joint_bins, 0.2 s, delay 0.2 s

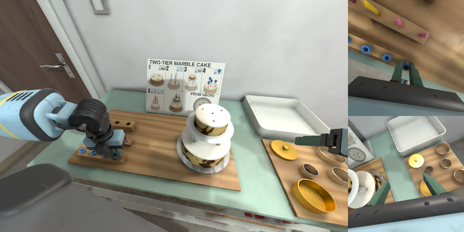R joints 99 58 -45 136 65 -103 64, 477 -266 225, 60 0 -80, -1 -100 -1, 88. L joints 133 77 -111 139 -95 82 -95, 345 318 56, 1 0 -100, 39 -92 0, 18. Torso joints 367. Base. Head 20 43. Camera 207 28 473, 69 25 -68, 34 -94 0

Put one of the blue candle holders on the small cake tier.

128 128 128 128 128 128 128 204 148 116 136 123 154 140 134 28 128 128 128 128 128 128
